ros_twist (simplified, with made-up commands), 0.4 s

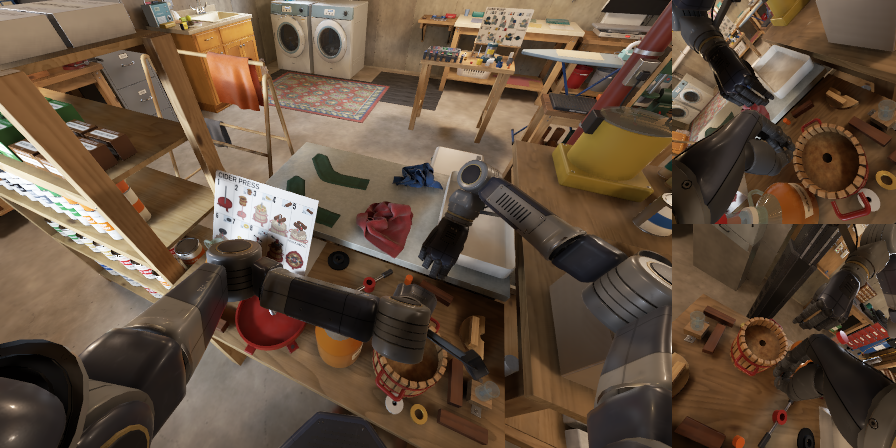R 477 -202 1032, 1 1 -100, -88 48 0, 0, tips 15 40 124, 24 51 125, 6 51 125, -10 40 66, -21 39 60. L 340 -129 1031, 0 0 -100, -88 48 0, 0, tips 17 -44 123, 25 -53 126, 5 -47 123, -10 -40 65, -21 -39 59. Base. Camera 114 8 1572, 67 8 -74, 12 -99 0

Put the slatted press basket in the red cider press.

right_twist: {linear: {x: -0.045, y: 0.001, z: -0.047}, angular: {x: 0.00, y: 0.00, z: -0.05}}
right_gripper: {position: 0.030}
right_thumb: {thumb_x: 0.000, thumb_y: -0.047, thumb_z: 0.001}
right_index: {index_x: 0.001, index_y: 0.053, index_z: 0.001}
right_middle: {middle_x: 0.000, middle_y: 0.047, middle_z: 0.001}
right_ring: {ring_x: 0.000, ring_y: 0.000, ring_z: 0.000}
right_little: {little_x: 0.000, little_y: 0.000, little_z: 0.000}
left_twist: {linear: {x: -0.041, y: 0.008, z: -0.046}, angular: {x: 0.00, y: 0.00, z: -0.05}}
left_gripper: {position: 0.032}
left_thumb: {thumb_x: -0.001, thumb_y: 0.048, thumb_z: 0.000}
left_index: {index_x: 0.001, index_y: -0.049, index_z: 0.002}
left_middle: {middle_x: 0.000, middle_y: -0.053, middle_z: 0.001}
left_ring: {ring_x: 0.000, ring_y: 0.000, ring_z: 0.000}
left_little: {little_x: 0.000, little_y: 0.000, little_z: 0.000}
cmd_vel: {linear: {x: 0.000, y: 0.000}, angular: {z: 0.000}}
